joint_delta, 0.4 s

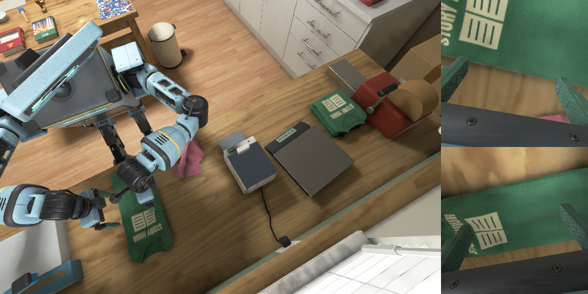R joints 139 17 -95 82 -71 81 -30, 559 -16 98, -1 20 -98, -100 -7 0, 110. L joints 125 32 -76 92 97 -94 -26, 559 123 97, 1 -20 -98, -100 -6 1, 110. Torso joints 280. Base. Camera 840 363 874, -40 10 -91, 39 92 -7

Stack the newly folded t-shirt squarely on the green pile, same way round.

R472486472490481458503500 L471508473514478545489500 T499 B500500500
